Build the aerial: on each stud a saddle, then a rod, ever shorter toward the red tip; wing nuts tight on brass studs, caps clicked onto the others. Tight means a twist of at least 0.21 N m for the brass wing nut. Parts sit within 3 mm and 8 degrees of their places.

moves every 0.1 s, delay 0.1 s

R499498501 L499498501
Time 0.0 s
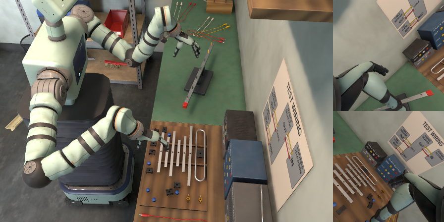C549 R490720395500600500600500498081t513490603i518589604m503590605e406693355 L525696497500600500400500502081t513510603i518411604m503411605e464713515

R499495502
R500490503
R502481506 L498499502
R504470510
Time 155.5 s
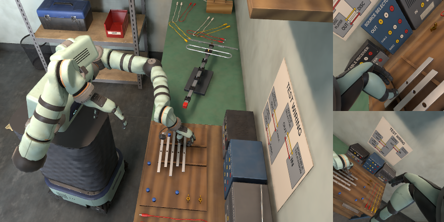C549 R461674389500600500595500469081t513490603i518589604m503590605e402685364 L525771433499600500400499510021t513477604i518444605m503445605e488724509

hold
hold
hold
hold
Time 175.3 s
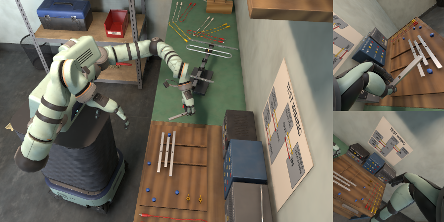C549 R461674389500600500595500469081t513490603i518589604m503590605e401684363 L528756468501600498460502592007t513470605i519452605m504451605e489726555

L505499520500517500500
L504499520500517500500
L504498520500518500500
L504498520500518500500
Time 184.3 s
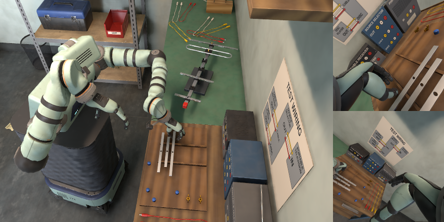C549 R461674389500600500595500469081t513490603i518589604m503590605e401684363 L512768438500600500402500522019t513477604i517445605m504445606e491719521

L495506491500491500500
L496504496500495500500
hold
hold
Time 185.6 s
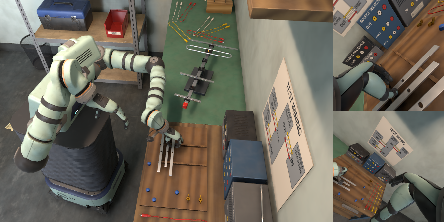C549 R461674389500600500595500469081t513490603i518589604m503590605e401684363 L511777434499600500400499510019t513477604i517445605m504445606e489722511

L500504502
L500501501
L499500501
L498499502
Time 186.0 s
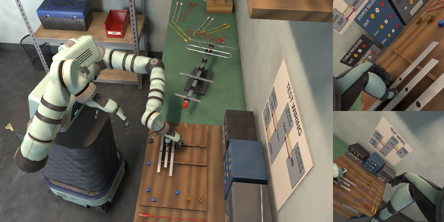C549 R461674389500600500595500469081t513490603i518589604m503590605e401684363 L511779434499600500400499510019t513477604i517445605m504445606e489724511

L497499502
L496499501
L496498501
L497499501
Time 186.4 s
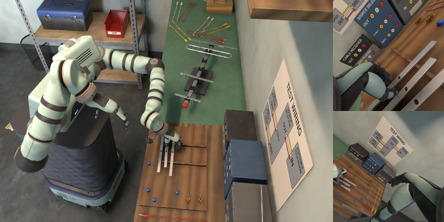C549 R461674389500600500595500469081t513490603i518589604m503590605e401684363 L510780434499600500400499510019t513477604i517445605m504445606e489724511

hold
L500499501
L501499501
L501500501
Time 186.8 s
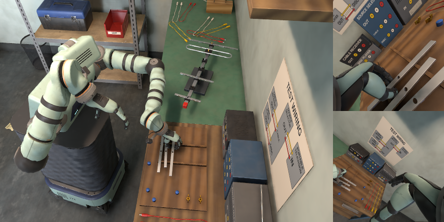C549 R461674389500600500595500469081t513490603i518589604m503590605e401684363 L510780434499600500400499510019t513477604i517445605m504445606e489724511

hold
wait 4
L500498502
hold
hold
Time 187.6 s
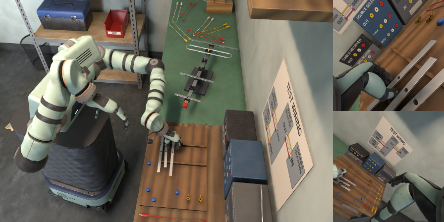C549 R461674389500600500595500469081t513490603i518589604m503590605e401684363 L510780434499600500400499510019t513477604i517445605m504445606e489725511

L499499502
hold
Lt500498500i500503500m500504499
Lt500496500i500505500m500506499
Li500505500
Lt499496500i500505500m500505500
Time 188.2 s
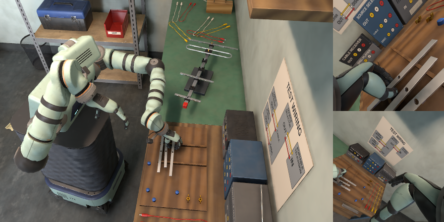C549 R461674389500600500595500469081t513490603i518589604m503590605e401684363 L510780434499600500400499510015t513475604i517448605m504448605e489725512

Lt499496500i500506500m500504500
Lt499500500i500501500m499500500
Lt501492498i500505498m500501499
Lt502484495i500509496m500503498
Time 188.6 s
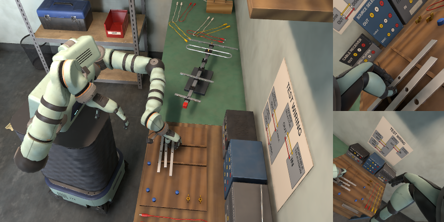C549 R461674389500600500595500469081t513490603i518589604m503590605e401684363 L510780434499600500400499510010t513474605i518452606m503451605e489725512

Lt502479492i499513494m501506497
Lt502481492
Lt502480492i499514494m500507497
hold
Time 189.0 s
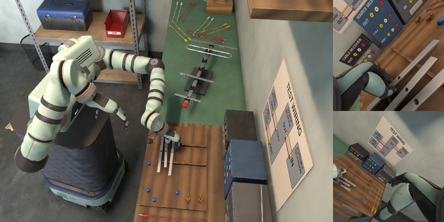C549 R461674389500600500595500469081t513490603i518589604m503590605e401684363 L510780434499600500400499510007t513471604i517452605m504451605e489725512

hold
hold
L500494502500499500500
L501489505
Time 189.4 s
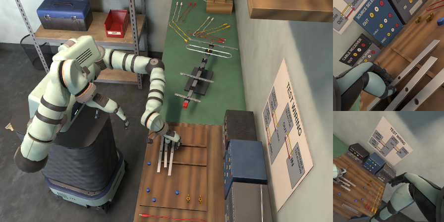C549 R461674389500600500595500469081t513490603i518589604m503590605e401684363 L510780434499600500400499510007t513471604i519453605m503452605e489724512

L502483514499497500500
L505478523499494500500
L509476534500491500500
L511476543501489500500
